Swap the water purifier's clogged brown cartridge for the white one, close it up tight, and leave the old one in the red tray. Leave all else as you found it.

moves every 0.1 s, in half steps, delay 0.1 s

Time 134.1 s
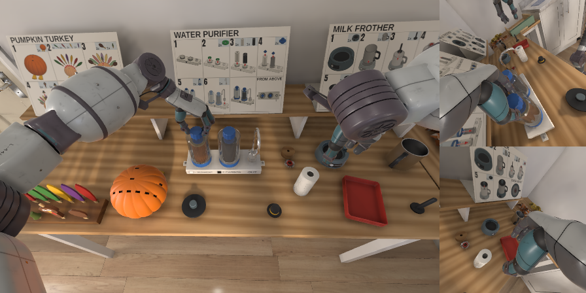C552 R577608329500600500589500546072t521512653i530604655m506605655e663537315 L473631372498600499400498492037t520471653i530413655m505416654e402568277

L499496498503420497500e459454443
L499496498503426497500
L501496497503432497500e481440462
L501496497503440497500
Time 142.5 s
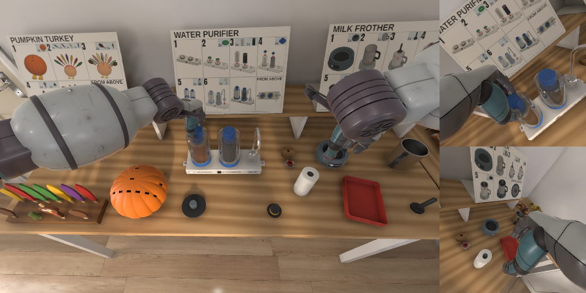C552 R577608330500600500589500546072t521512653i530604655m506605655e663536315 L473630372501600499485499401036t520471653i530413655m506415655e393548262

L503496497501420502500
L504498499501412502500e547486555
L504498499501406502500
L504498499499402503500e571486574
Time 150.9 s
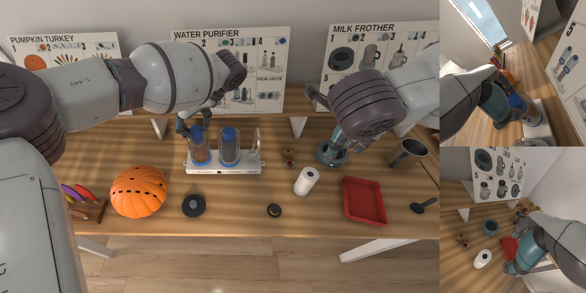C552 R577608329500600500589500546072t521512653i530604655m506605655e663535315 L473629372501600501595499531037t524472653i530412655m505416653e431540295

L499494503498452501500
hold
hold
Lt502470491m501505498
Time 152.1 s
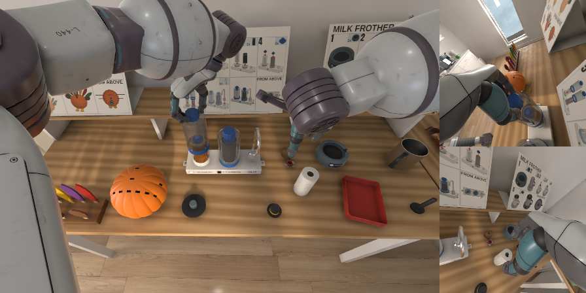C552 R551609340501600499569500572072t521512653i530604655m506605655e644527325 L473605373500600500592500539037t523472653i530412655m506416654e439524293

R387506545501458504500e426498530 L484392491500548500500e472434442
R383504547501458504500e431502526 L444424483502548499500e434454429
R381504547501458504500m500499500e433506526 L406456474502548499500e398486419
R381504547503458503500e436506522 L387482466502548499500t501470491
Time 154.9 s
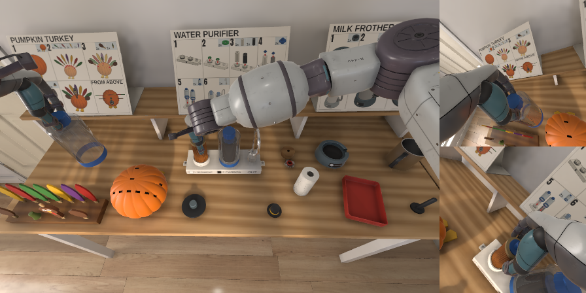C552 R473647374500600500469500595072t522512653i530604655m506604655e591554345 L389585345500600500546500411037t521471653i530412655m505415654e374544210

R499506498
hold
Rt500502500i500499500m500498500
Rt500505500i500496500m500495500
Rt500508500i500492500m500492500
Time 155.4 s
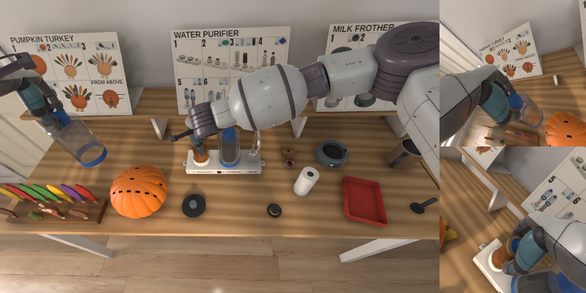C552 R473649374500600500469500595070t522513653i530604655m506603655e591556346 L389585345500600500546500411037t522471653i530412655m505415654e374544210

Rt500510500i500490500m500490500
Rt500511500i500490500m500489500
Rt500497500i500490500m500490500
Rt500499500i500498500m500500499
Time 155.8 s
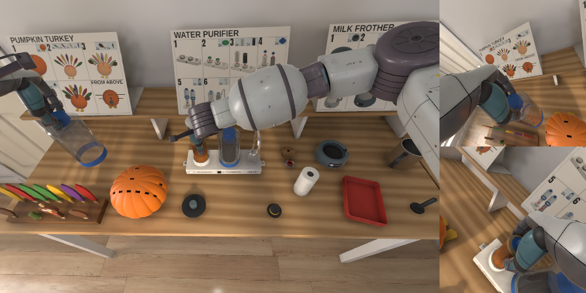C552 R473648374500600500469500595052t522519654i530592655m506591655e591556346 L389585345500600500546500411037t522471653i530412655m505415654e374544210

Rt500510499i500495499m500500499
Rt501523497i500492498m500499499
Rt502526495i500487497m500493498
hold
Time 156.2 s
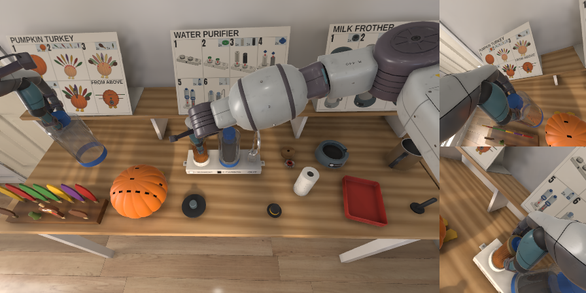C552 R473649374500600500469500595050t521522653i530592655m506591654e591556346 L389585345500600500546500411037t522471653i530412655m505415654e374544210

Rt502525495i499483496m500490498
hold
hold
hold
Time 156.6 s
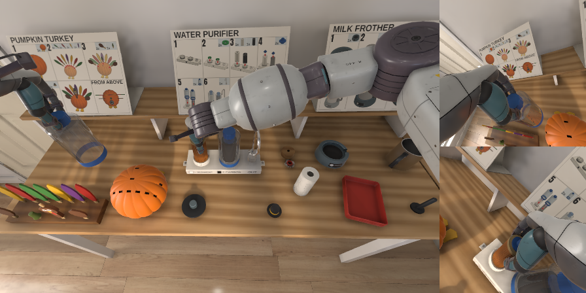C552 R473649374500600500469500595049t522522653i529592655m505590654e591556346 L389585345500600500546500411037t522471653i530412655m505415654e374544210

R500480500
R500458500
R500430500500498500500e512460493
R502412499500496500500e515446490
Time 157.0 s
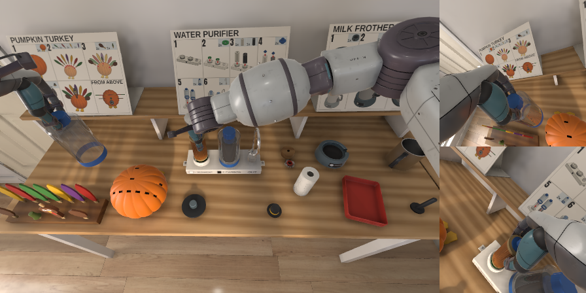C552 R473641374500600500468500595049t522522653i529592655m505590654e593551345 L389585345500600500546500411037t522471653i530412655m505415654e374544210

R509390496500494500500e527440487
R521386492500492500500e543440484
R533382492500492500500e552438480
R543386488499492498500e558444478
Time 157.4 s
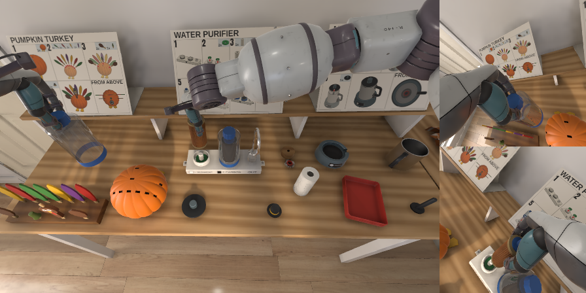C552 R477616373499600500463499593049t522522653i529592655m505590654e601538341 L389585345500600500546500411037t522471653i530412655m505415654e374544210

R556392485499492498500e570452476
R571404479498492501500e583458471
R589422475498492501500
R602440470499490498500
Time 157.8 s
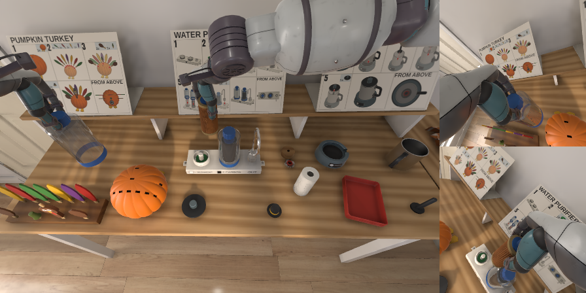C552 R492596368499600500458499591049t522522653i529592655m505590654e619529335 L389585345500600500546500411037t522471653i530412655m505415654e374544210

R612462468499490498500e617498460
R618478466497492499500e621508454
R619488465497492499500e621516447
R619494465497492499500e620530444
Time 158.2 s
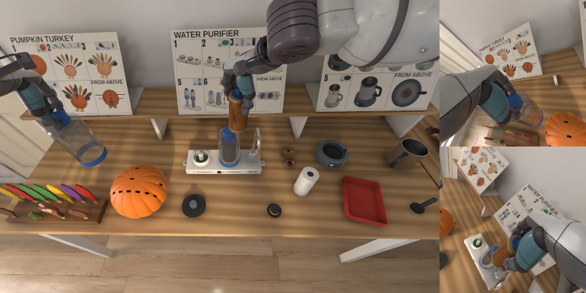C552 R517589361499600501451499587049t522522653i529592655m505590654e645531325 L389585345500600500546500411037t522471653i530412655m505415654e374544210

R619498465497492499500e617534436
R619502465497492499500e614540429
R619508465499492498500e612550423
R619516465499492498500t500525495e607560416
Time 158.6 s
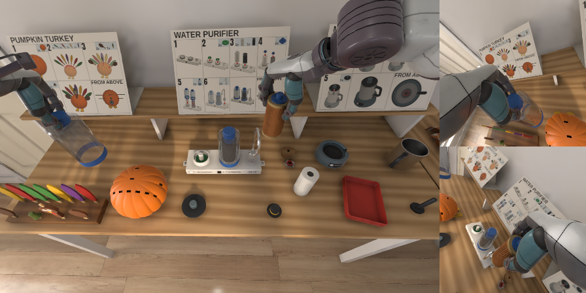C552 R539589355499600501447499585049t522522653i529592655m505590654e665537314 L389585345500600500546500411037t522471653i530412655m505415654e374544210

R618524466497492499500e603568410
R616532467497492499500e594576404
R614534467497492499500e587576396
R613538465497492499500
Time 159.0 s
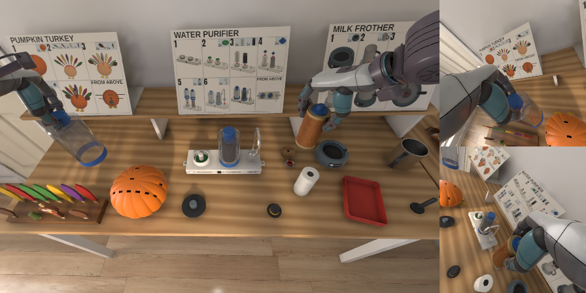C552 R564595347499600501441499581049t521522653i529591655m505590654e687552295 L389585345500600500546500411037t522471653i530412655m505415654e374544210

R613538465499492498500
R614540467497492499500
R614538467497492499500
R614538467499492498500e536584371
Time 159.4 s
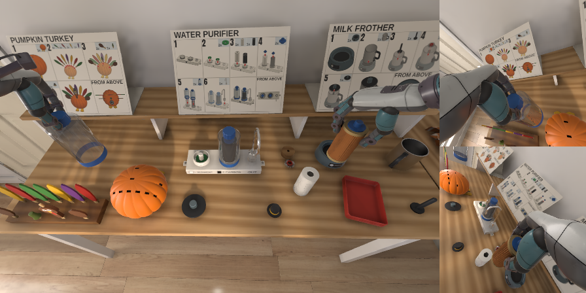C552 R592604339499600500436499577049t521522653i529591655m505590654e705575262 L389585345500600500546500411037t522471653i530412655m505415654e374544210

R611542466499492498500e524582373
R608548468497492499500e511576382
R604558471497492499500e505568383
R597566474499492498500e497558390
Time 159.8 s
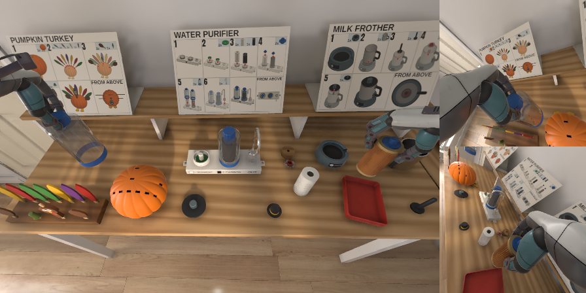C552 R613613332499600500432499573049t521522653i529591655m505590654e709588241 L389585345500600500546500411037t522471653i530412655m505415654e374544210

R577582477499494498500e493540409
R554592484499494498500e493526430
R531590492497494499500e494518457
R510576498500494500500e496508478
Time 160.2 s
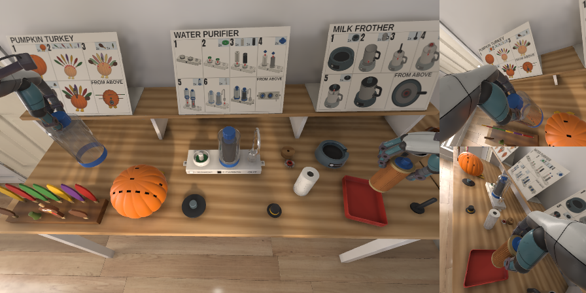C552 R628634328500600500427500569049t521522653i529591655m505590654e707599218 L389584345500600500546500411037t522471653i530412655m505415654e374544210

R502556499e498504488
R500536500
R500518500
R499510498
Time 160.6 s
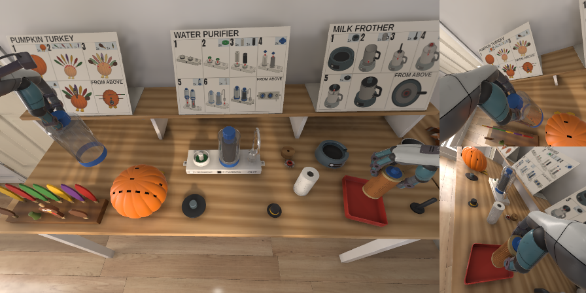C552 R628643328500600500426500568049t521522653i529591655m505590654e707600217 L389585345500600500546500411037t522471653i530412655m505415654e374544210

hold
R500500500
Rt502525495m501490497
hold
R500502500
R500516500
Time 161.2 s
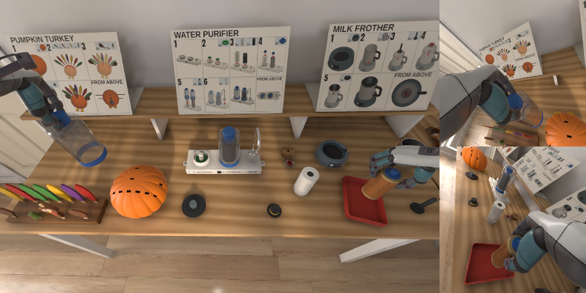C552 R628643328500600500426500568049t521522653i529591655m505590654e707599216 L389585345500600500546500411037t522471653i530412655m505415654e374544210

R500534500e499506496
R500546500e499504496
R502546499e499502496 Lt505470491m500506499
R502538499e499502496
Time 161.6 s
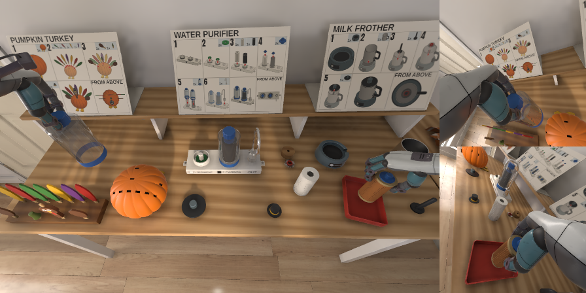C552 R628651328500600500426500568049t521522653i529591655m505590654e707600216 L389585345500600500546500411037t522471653i530412655m505415654e374544210

R502528499e499500498
R499514498
hold
hold
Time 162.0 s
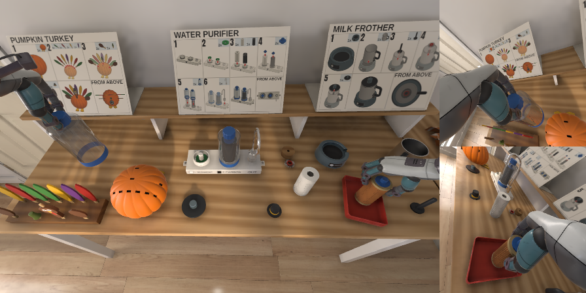C552 R628656328500600500426500568049t521522653i529591655m505590654e707600216 L389585345500600500546500411037t523471653i530412655m505416654e374544210

hold
R500500500
R500504500
R500508500
R500508500
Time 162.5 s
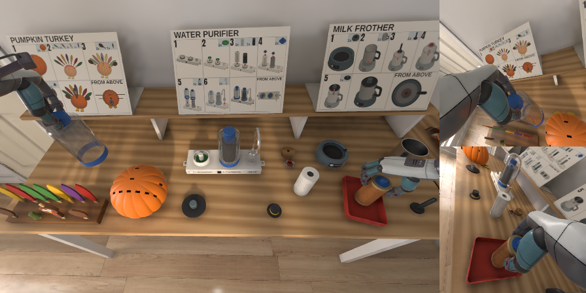C552 R628657328500600500426500568049t521522653i529591655m505590654e707599216 L389585345500600500546500411037t523471653i530412655m505416654e374544210

R500508500
R500508500
R500508500e498506501 Lt502470491m501505498
R500498500
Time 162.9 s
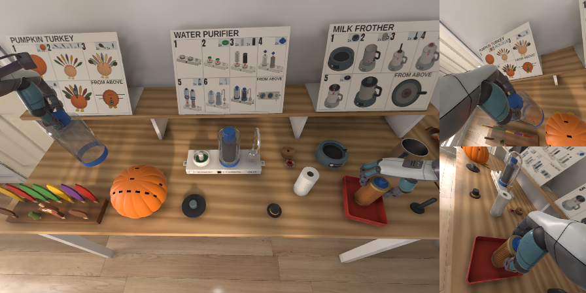C552 R628659328500600500426500568049t521521653i529591654m506590654e707600216 L389585345500600500546500411037t523471653i530412655m505416654e374544210

hold
hold
hold
hold
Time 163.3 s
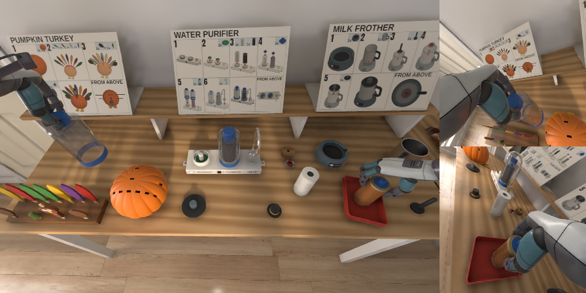C552 R628658328500600500426500568049t521521653i529591654m506590654e707600216 L389585345500600500546500411037t522471653i530412655m505416654e374544210

hold
R500500500t501520497i500488498m501492498
Rt500508499i500495499m500497499
Rt500499500i500501500m499500500
Rm500501500
Ri500501500
Rt500500499i500501500m500501500
Rt500498500i500503500m500503500
Rt500495500i500507500m500509500
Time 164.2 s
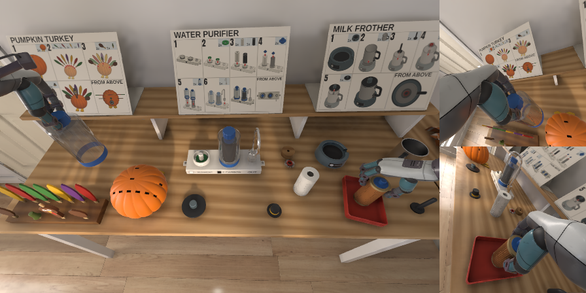C552 R628659328500600500426500568055t521518653i530594655m505592654e707600216 L389585345500600500546500411037t522471653i530412655m505416654e374544210

Ri500506500
Rt500498500m500504500
R502498499t500501500m500501500
R502480499t500501500i500502500m500501500
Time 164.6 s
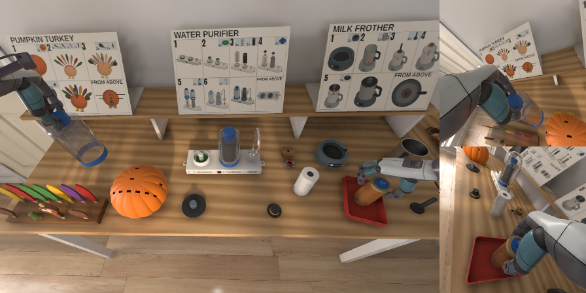C552 R628658328500600500426500568065t521514653i530600655m505600654e707600216 L389585345500600500546500411037t522471653i530412655m505416654e374544210

R499460498t500502500i500499500m501500500
R499446498i500499500
R500440500t500502500m500499500e501496504
R500450500t500505500i500496500m500495500e498504507
